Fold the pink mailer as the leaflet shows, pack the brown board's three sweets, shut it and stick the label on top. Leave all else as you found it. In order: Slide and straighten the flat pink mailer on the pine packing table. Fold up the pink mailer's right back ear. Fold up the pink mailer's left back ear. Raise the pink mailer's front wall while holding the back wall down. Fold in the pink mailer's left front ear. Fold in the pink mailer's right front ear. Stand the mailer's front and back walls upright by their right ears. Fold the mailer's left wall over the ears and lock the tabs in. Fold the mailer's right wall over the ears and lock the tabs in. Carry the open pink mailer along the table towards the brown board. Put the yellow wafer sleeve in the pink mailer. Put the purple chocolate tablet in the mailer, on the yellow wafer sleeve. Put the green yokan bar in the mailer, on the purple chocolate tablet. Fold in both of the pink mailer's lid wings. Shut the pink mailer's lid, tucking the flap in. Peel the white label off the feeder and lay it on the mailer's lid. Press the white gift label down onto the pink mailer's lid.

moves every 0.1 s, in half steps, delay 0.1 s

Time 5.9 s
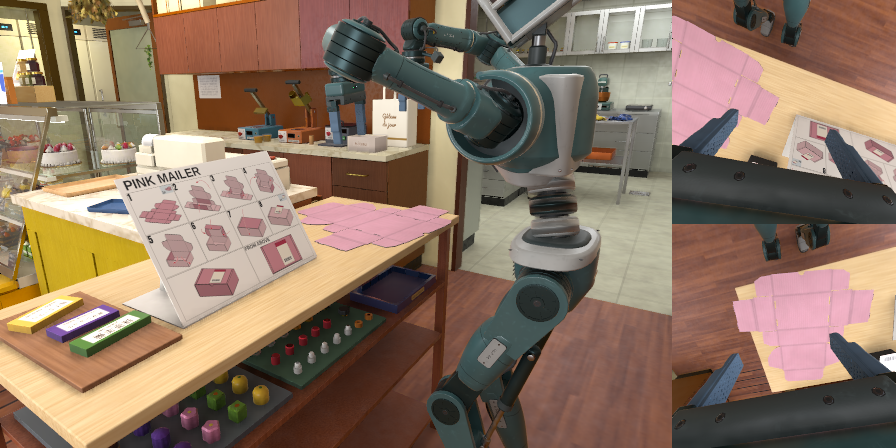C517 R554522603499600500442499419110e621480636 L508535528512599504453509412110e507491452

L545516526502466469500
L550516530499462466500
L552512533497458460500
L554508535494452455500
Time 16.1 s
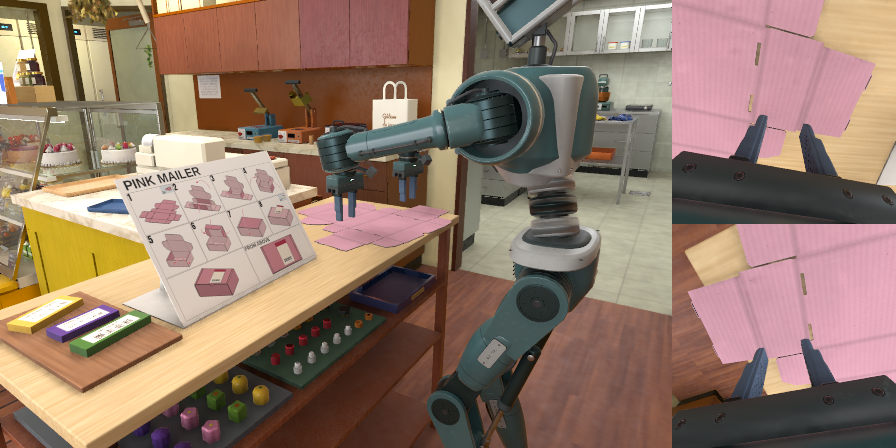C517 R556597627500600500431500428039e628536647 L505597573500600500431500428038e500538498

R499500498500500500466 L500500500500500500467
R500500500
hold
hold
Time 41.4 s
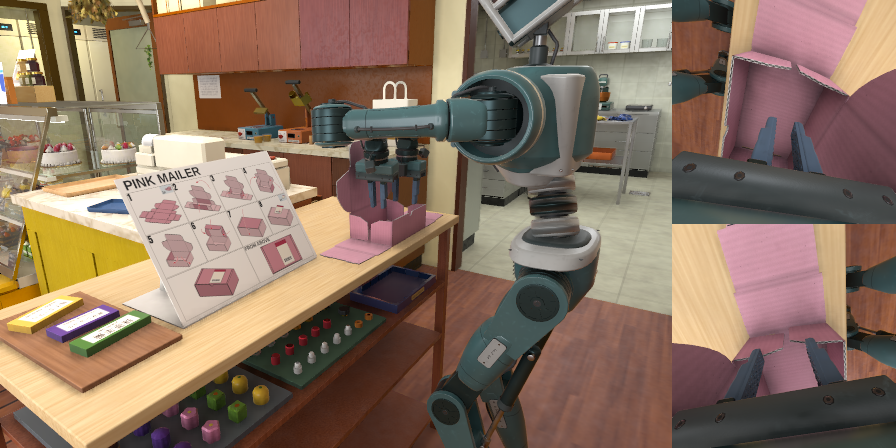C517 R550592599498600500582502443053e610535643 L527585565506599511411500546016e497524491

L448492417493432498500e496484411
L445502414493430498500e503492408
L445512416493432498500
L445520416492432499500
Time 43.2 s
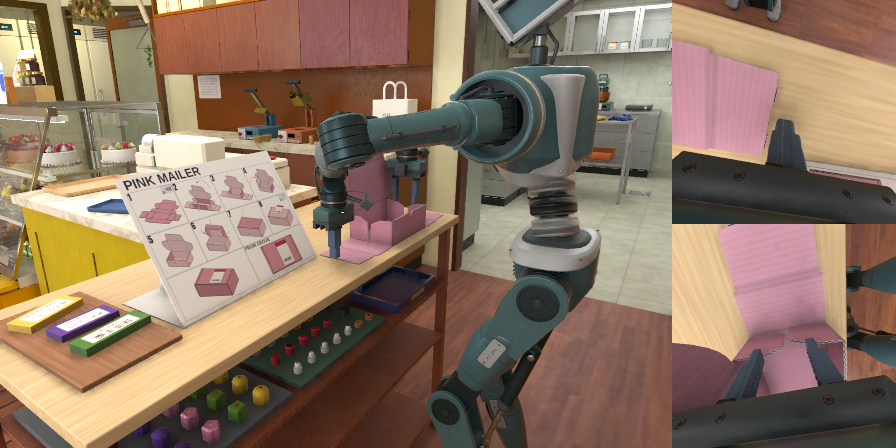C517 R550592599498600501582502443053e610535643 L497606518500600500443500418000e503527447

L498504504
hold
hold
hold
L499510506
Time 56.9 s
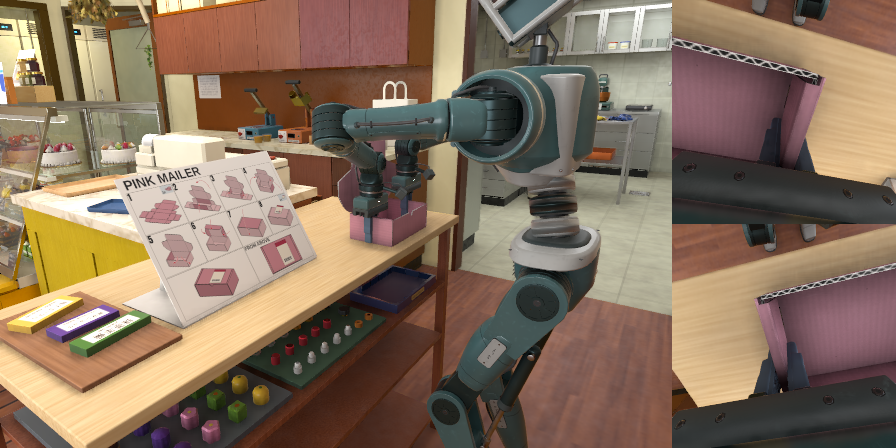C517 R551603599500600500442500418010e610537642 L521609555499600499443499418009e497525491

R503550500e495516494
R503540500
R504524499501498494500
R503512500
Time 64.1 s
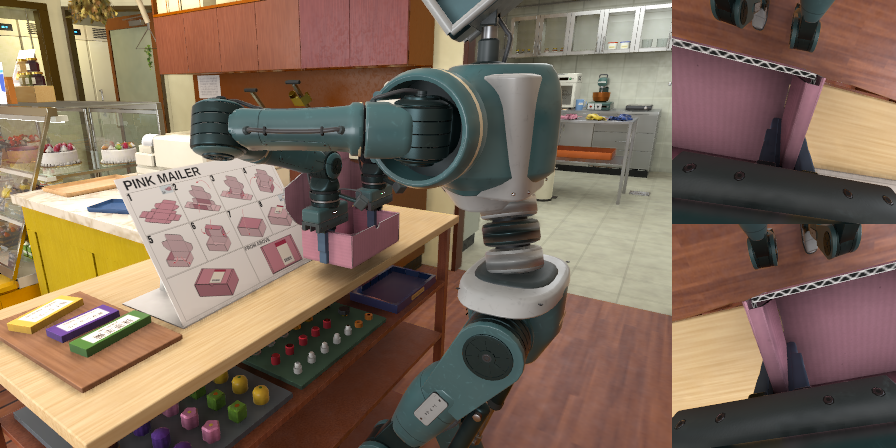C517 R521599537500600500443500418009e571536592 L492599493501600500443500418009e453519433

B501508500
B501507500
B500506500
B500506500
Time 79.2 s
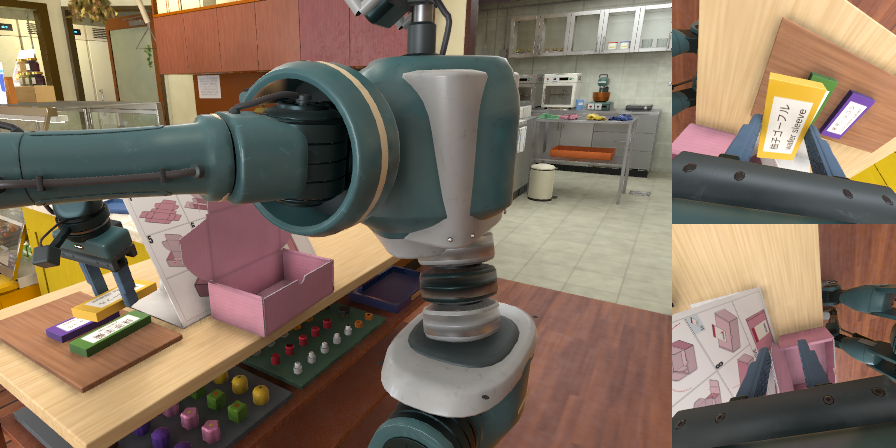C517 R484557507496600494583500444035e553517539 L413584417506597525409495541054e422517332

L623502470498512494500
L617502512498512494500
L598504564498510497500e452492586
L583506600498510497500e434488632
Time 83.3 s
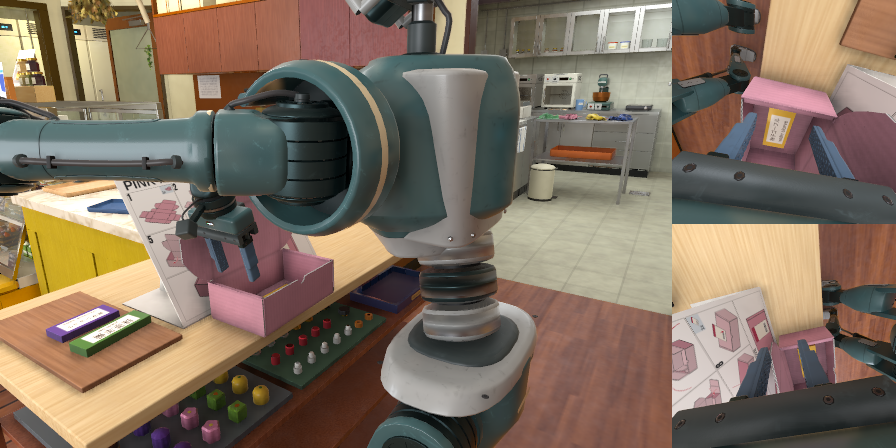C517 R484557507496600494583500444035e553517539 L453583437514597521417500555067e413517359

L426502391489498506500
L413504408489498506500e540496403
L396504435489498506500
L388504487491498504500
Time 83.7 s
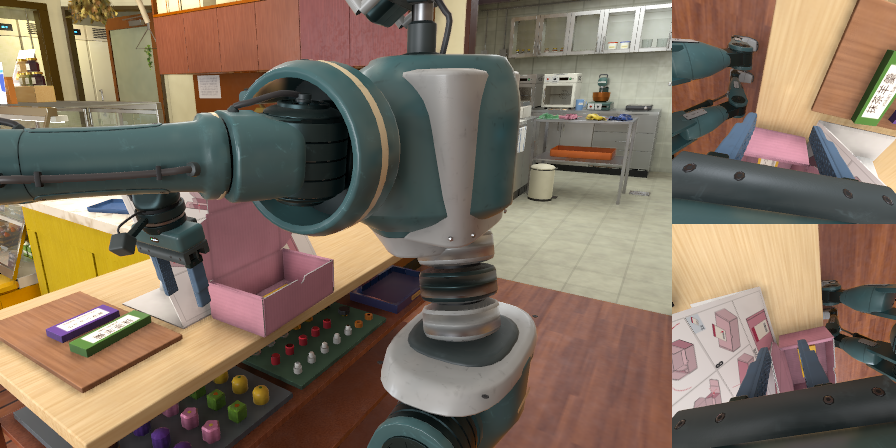C517 R484557507496600494583500444035e553517539 L437583415510598514416500554067e421517334

L382506533492498506500
L383506558490498507500e466490581
L388506567490498507500e466488595
L387504570490498507500
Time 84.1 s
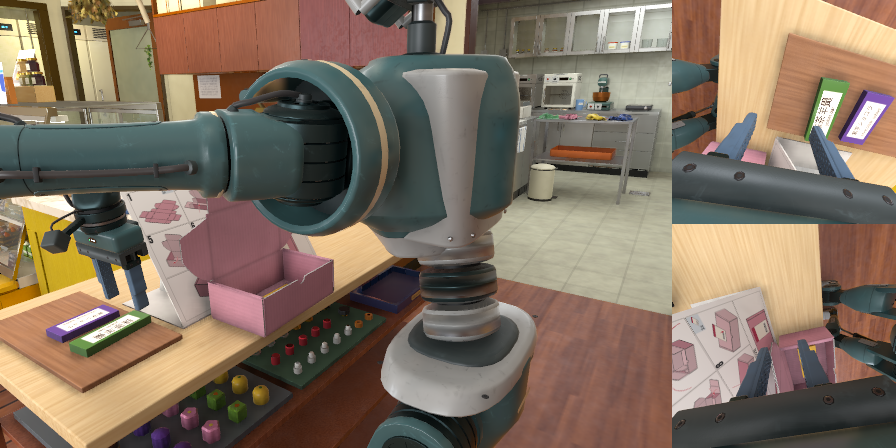C517 R484557507496600494583500444035e553517539 L412585418506599508415501553067e418516341

L390510570490498507500
L399530566492498506500
L415546556493498508500
L448534534
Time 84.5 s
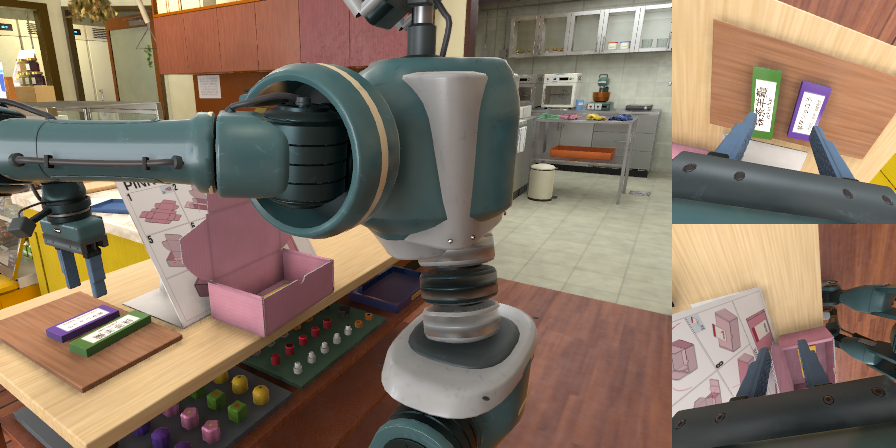C517 R484557507496600494583500444035e553517539 L389588433503600501414502552067e413517363

hold
L497502502500500503500
hold
hold
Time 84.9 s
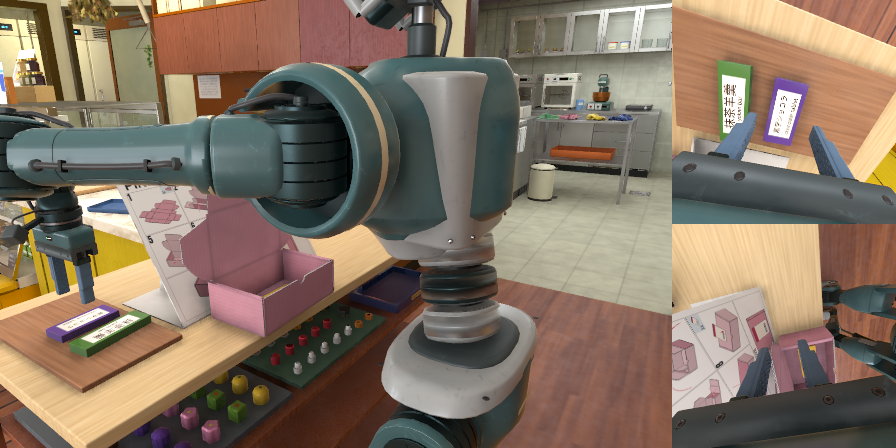C517 R484557507496600494583500445035e553517539 L382592437500600500414500551067e413520371

hold
hold
L501536504e502510509
L502570509e503526520
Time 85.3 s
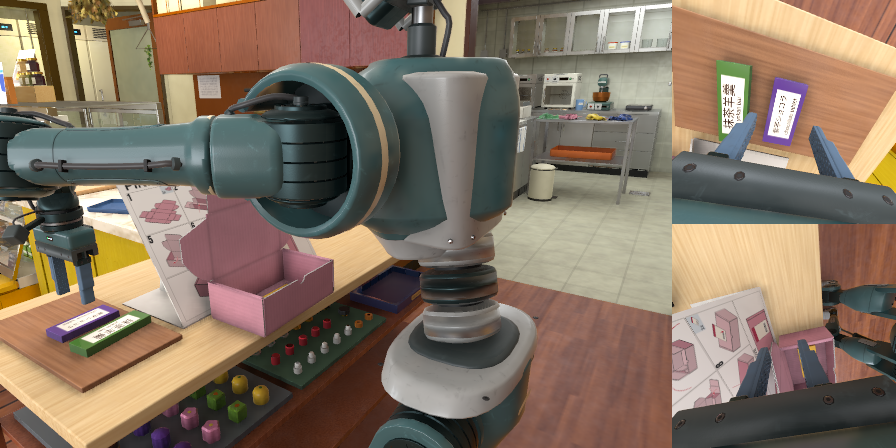C517 R484557507496600494583500444035e553517539 L382593437500600500414500551067e413520371

L502572506
L500548503500500500480
L500524500
hold
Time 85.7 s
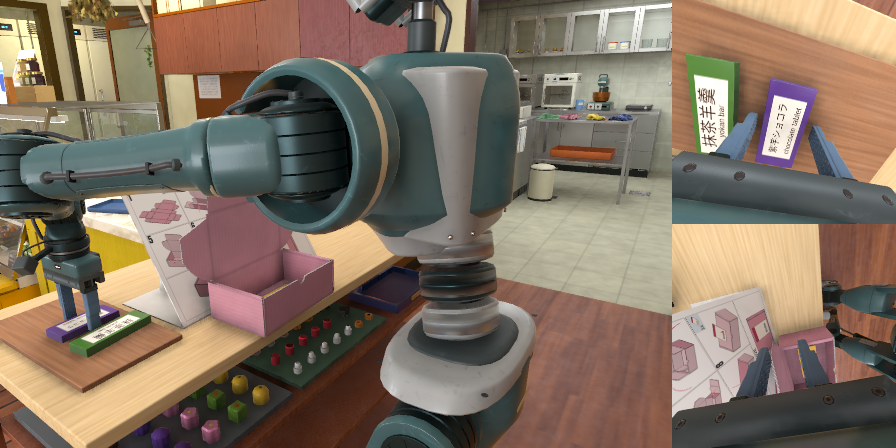C517 R484557507496600494583500444035e553516539 L382606438500600499414501551061e413526375

L500500500
L500490500
L502446499
L509402496
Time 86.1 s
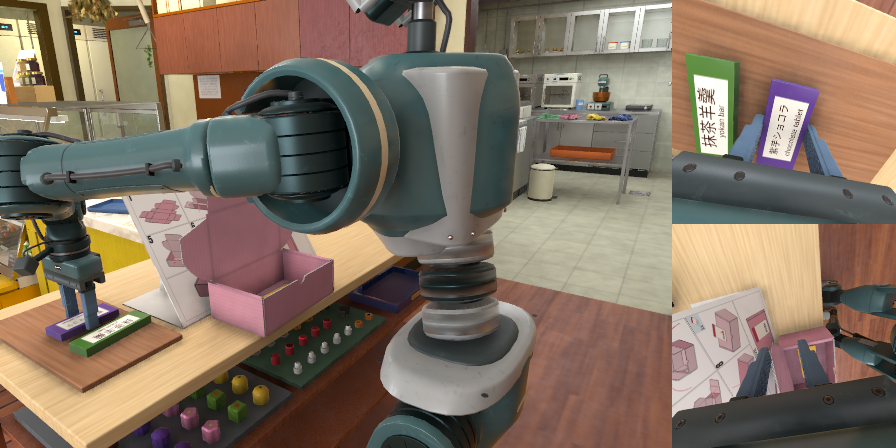C517 R484557507496600494583500444035e553516539 L382604438500600499414501551050e413526375

Re499500498 L538400477e496444445
L571430454500502500500e503450420
L593462438
L604484432499502498500
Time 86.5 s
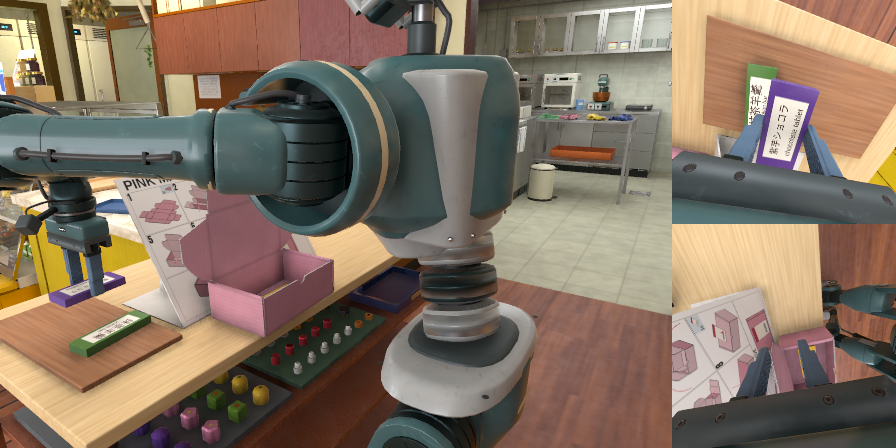C517 R484557507496600494583500444035e553517539 L393586431499600500415499552050e413515363

L607494430
L607498430500502497500e520496420
L608496434e522496429
L611496442499502498500e520500443
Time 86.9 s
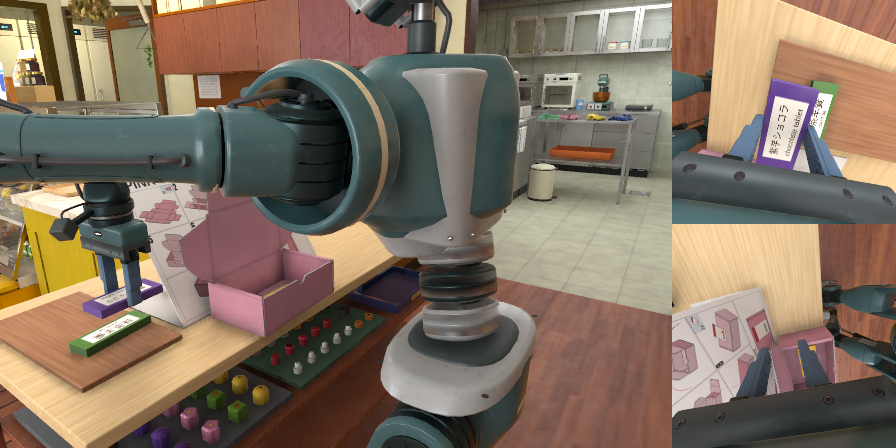C517 R484557507496600494583500444035e553516539 L416584416500600500415500553050e417514345

L612500479e503502490
L609502526499502498500e481494552
L593504570
L578504597
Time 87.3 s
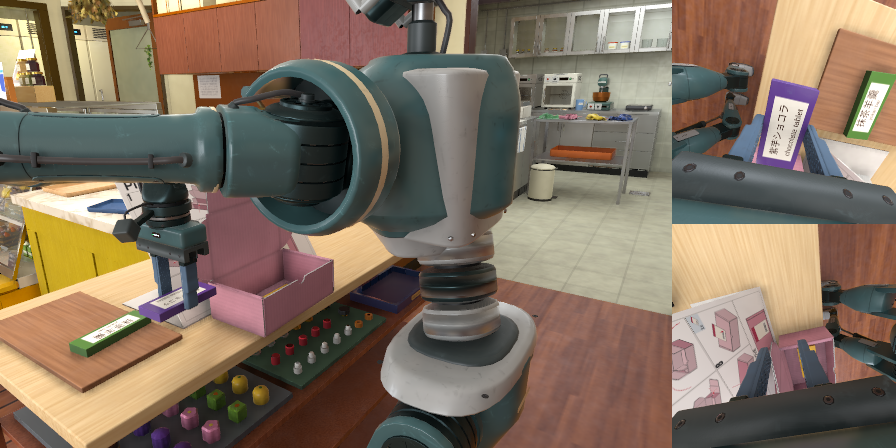C517 R484557507496600494583500444035e553516539 L439584416500600500416500554050e417513343

L570506607500502500500
L569504608e498502644
L569504608502502499500e514502642
L567504610e525504634
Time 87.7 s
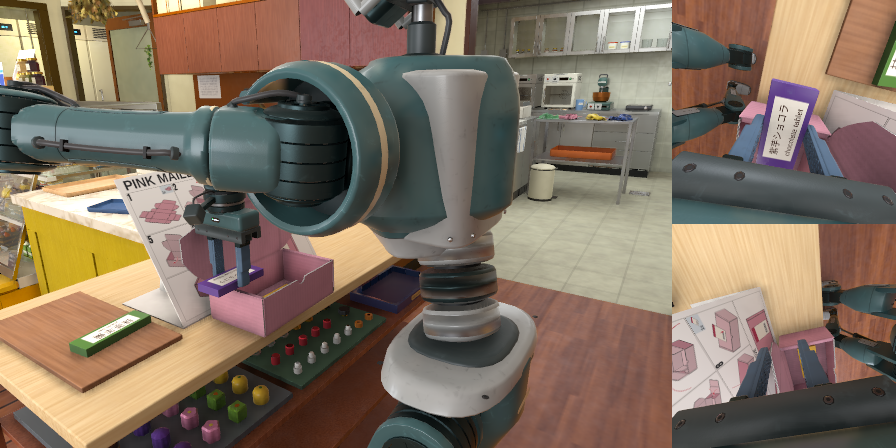C517 R484557507496600494583500445035e553517539 L454585438499600499417500555050e413513374

L567504610e537506625
L563506600
L540502563
L514500522
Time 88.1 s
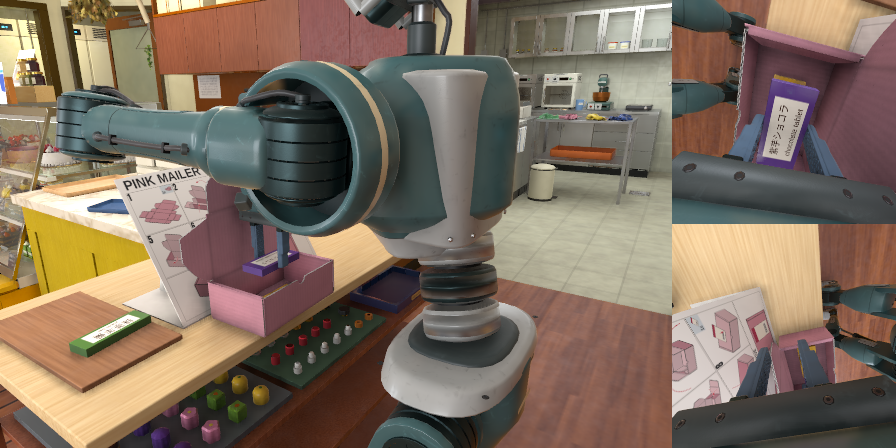C517 R484557507496600494583500444035e553517539 L468586461500600499417500556050e421515402

hold
hold
hold
hold
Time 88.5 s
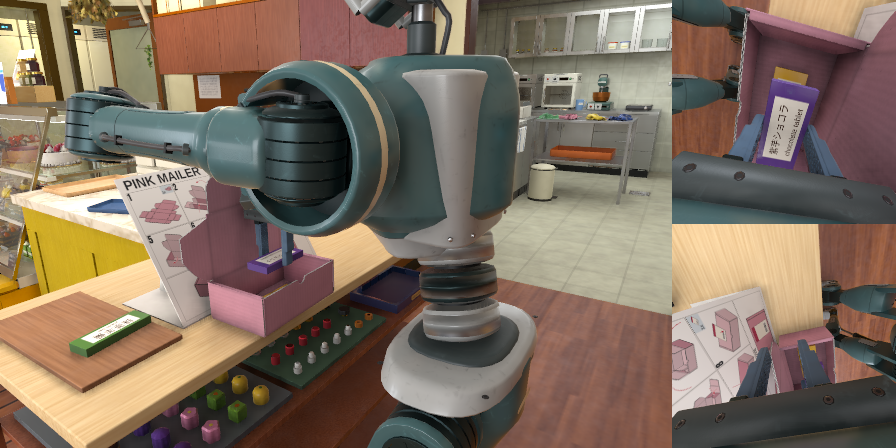C517 R484557507496600494583500445035e553517539 L468586461500600500417500555050e422515405

L500528500
L499558498
L499570498
L500566500
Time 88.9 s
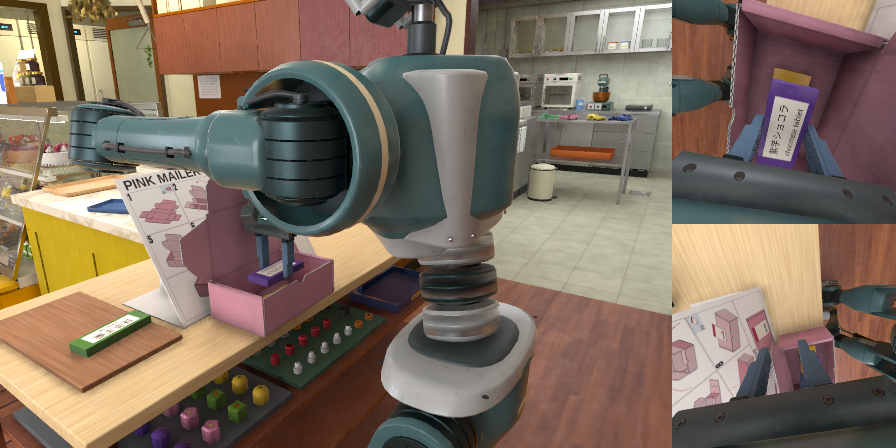C517 R484557507496600494583500444035e553517539 L468594461500600499417500555050e422519405

L502552499
L502538499500500500512
L500518500
hold
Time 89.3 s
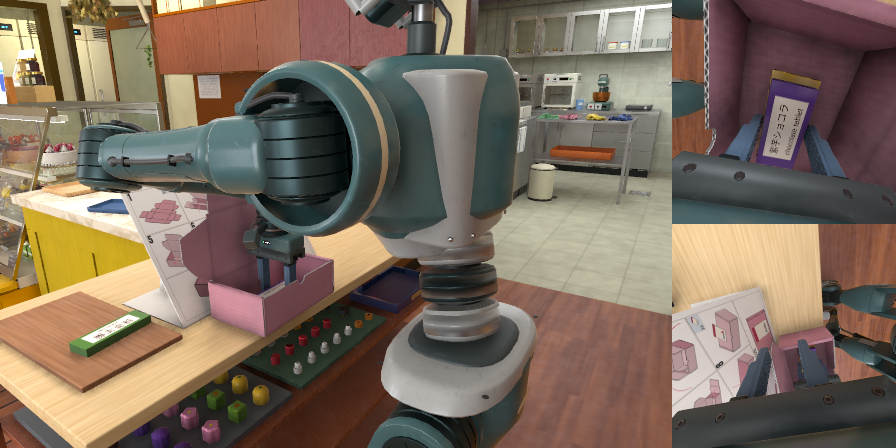C517 R484557507496600494583500444035e553517539 L469604461500600499417500555058e423526406

hold
L498500501
hold
L500500500
hold
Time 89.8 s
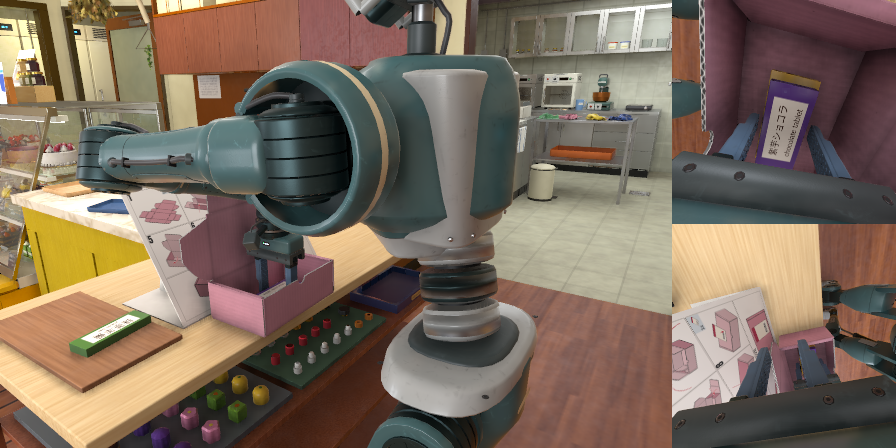C517 R484557507496600494583500444035e553517539 L468604461500600500417500555062e423526406

hold
L499448498e496462498
L495400494
L479398466
L459426436
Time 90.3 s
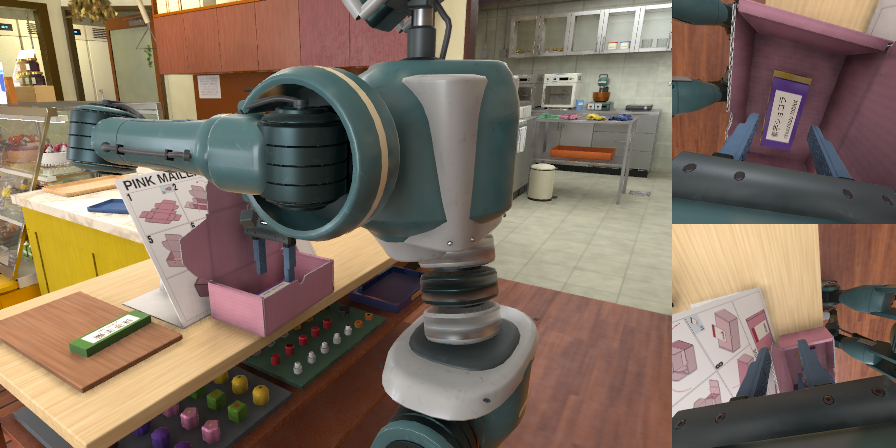C517 R484557507496600494583500444035e553517539 L468591460500600500417500556062e422519405

L443458410
L436486401e466482378
L434498395499498498500
L435500396499496498500
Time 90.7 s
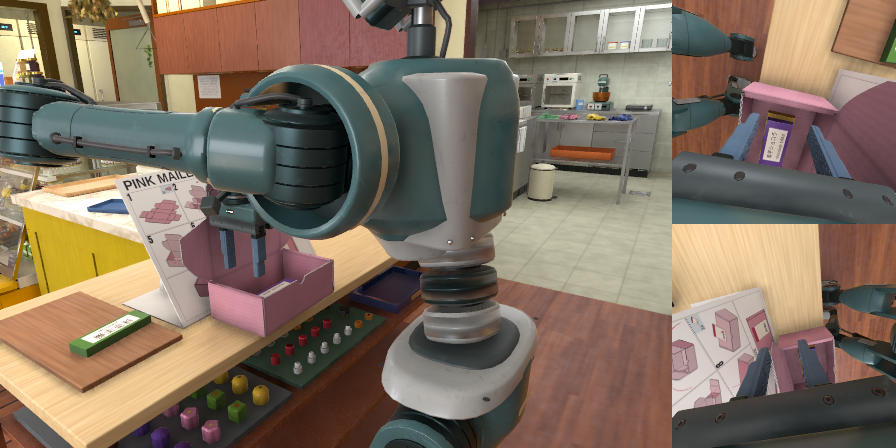C517 R484557507496600494583500444035e553517539 L455583441500600500417500555062e415513383

L434502395498494501500
L432502399498494501500
L422502409e525502371
L410502427498496501500e530500397
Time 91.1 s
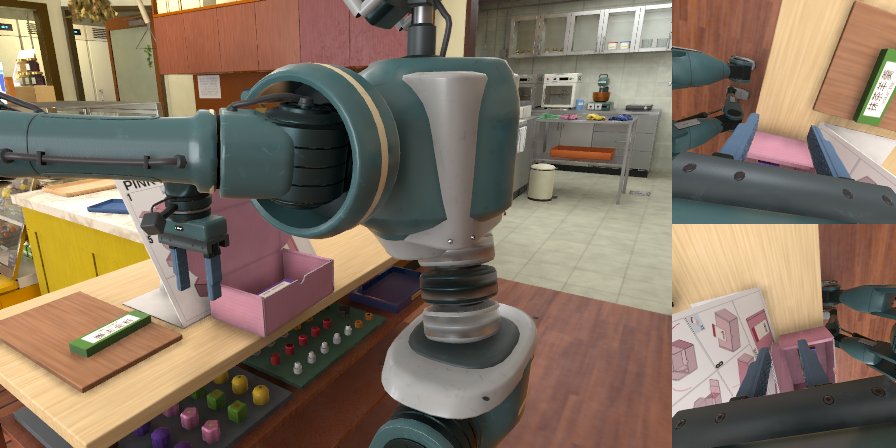C517 R484557507496600494583500444035e553517539 L441583418500600500415500552062e415514353

L398506471498494501500e516502455
L392508516e497502510
L392508549498496501500
L398512561498494501500
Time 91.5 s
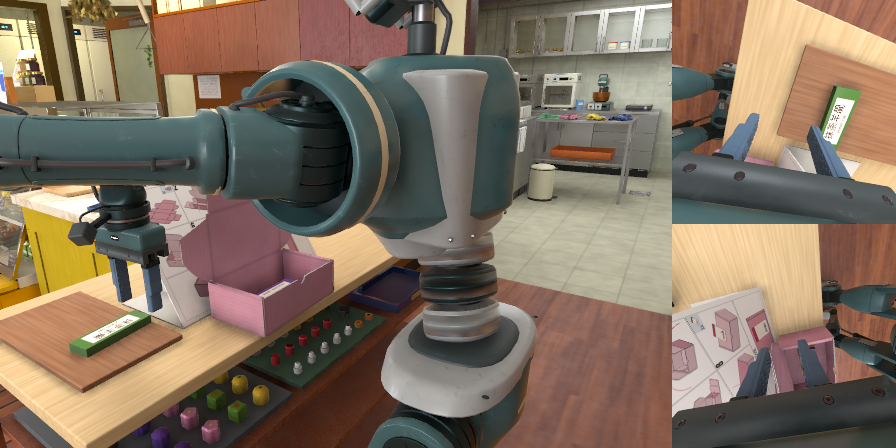C517 R484557507496600494583500444035e553517539 L418585415500600499413501550062e418514341

L408530564
L422544556501496502500
L455534534
hold
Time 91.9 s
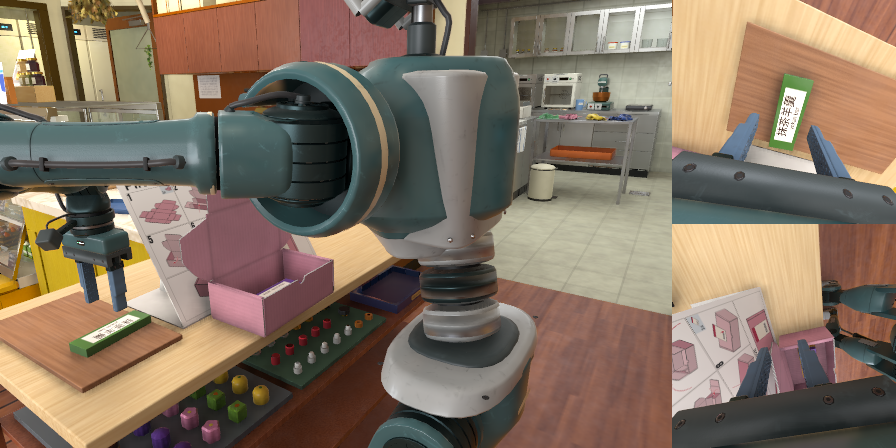C517 R484557507496600494583500444035e553517539 L400591427501600499411501546062e414517355

L501500504
hold
hold
hold
L500538507e497512512
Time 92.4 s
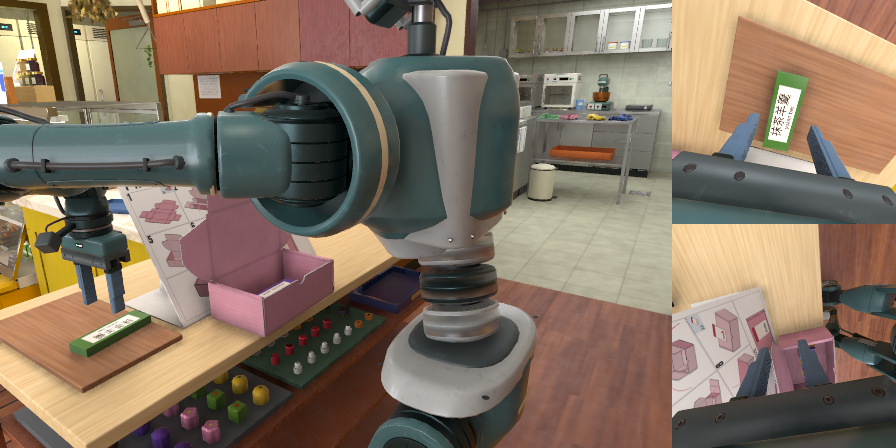C517 R484557507496600494583500444035e553517539 L399592427500600499411500546062e414518356

L500574510e496524525
L502574506
L500548503500500500481
L500522500
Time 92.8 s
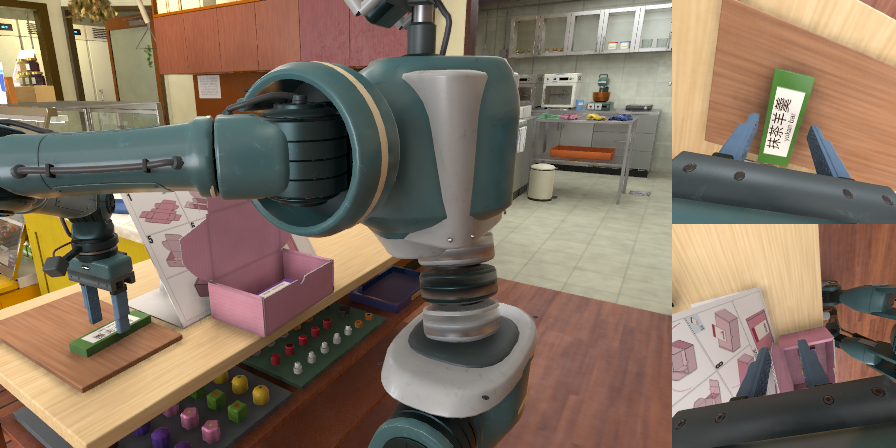C517 R484557507496600494583500444035e553517539 L400603429500600499411500546062e413522360

hold
L500500500
L500490500
L504444499
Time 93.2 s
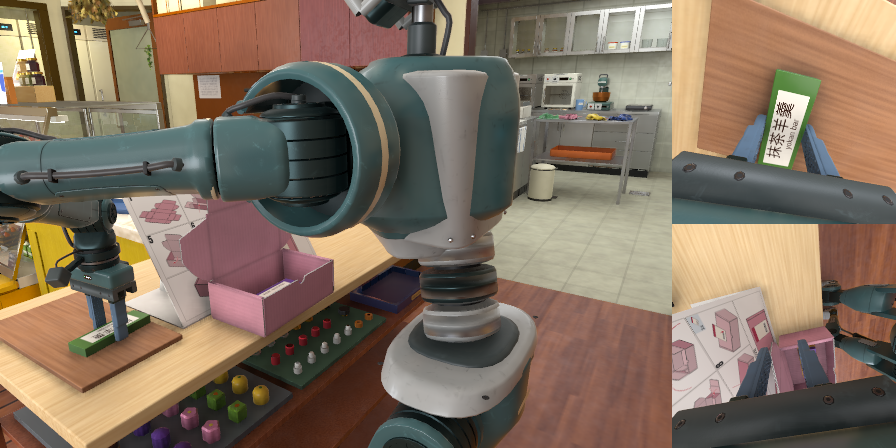C517 R484557507496600494583500444035e553517539 L400606429500600499411500546045e413523361

L512396493
L544398469500502500500e509450448
L578428444500504500500
L599462428500504500500
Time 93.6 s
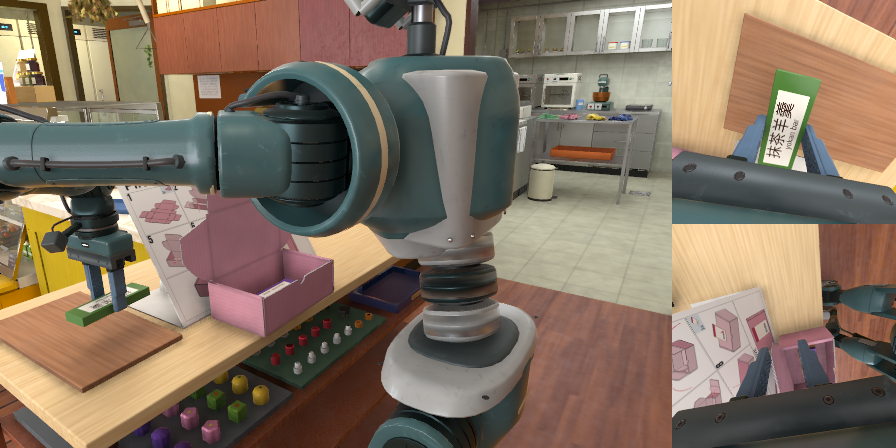C517 R484557507496600494583500444035e553517539 L404590426500600500412500547045e414516354

L609482428499504498500
L618492451499504498500
L621496484499504498500e500494503
L607500540499506498500e478488574
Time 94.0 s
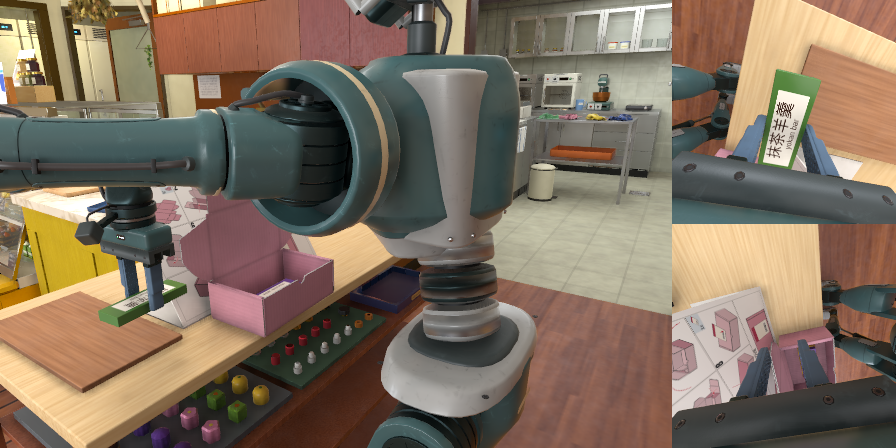C517 R484557507496600494583500445035e553517539 L427584413499600500413500550045e418514340

L590502590499506498500e467492632
L580504613499504498500e474498655
L576506618502504499500e493502660
L573506618502506499500e510502653
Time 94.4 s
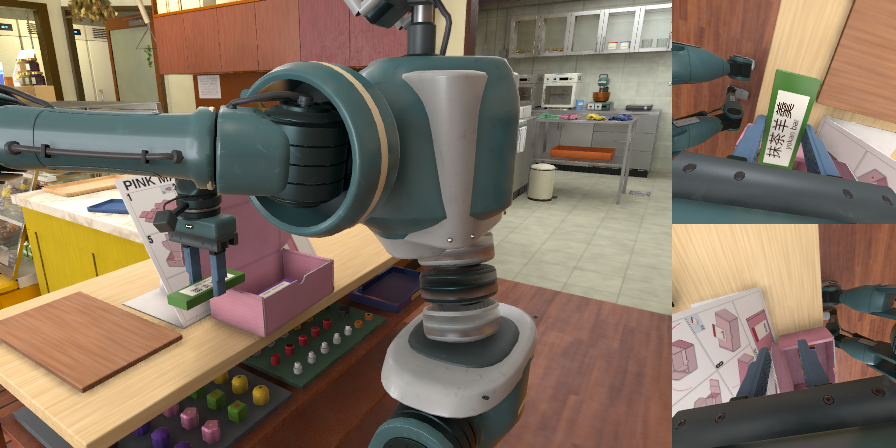C517 R484557507496600494583500444035e553517539 L447584428500600499415500553045e413513363

L573506618
L573504618502502499500
L569504608
L543502568
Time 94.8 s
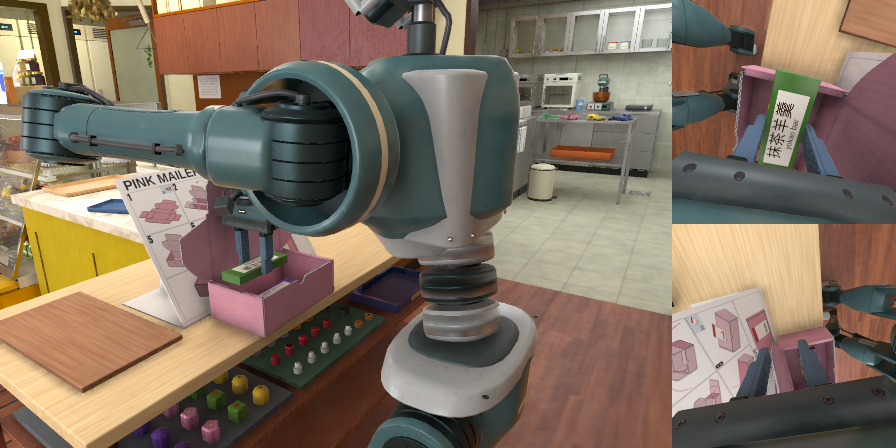C517 R484557507496600494583500444035e553517539 L463585453500600499417501555045e418514395

L516500525
hold
hold
L500546500
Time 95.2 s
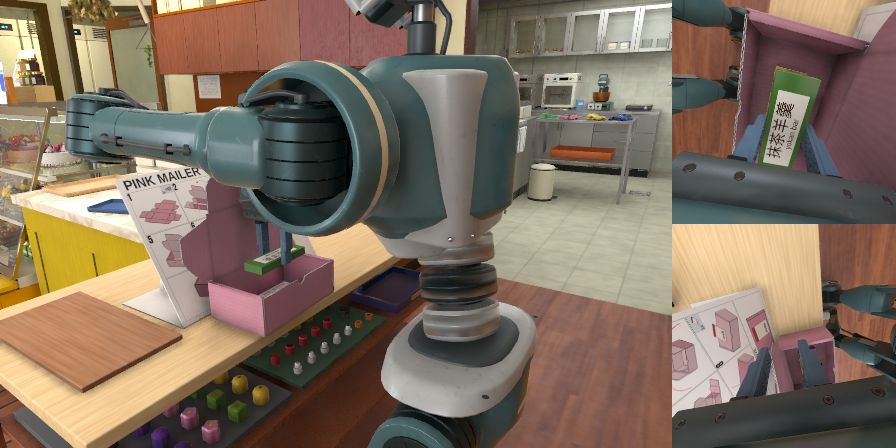C517 R484557507496600494583500445035e553517539 L468586461500600499417500555045e422516405

Re500498500 L499584498e504540509
L499576498
L498546501500500500512
L500520500
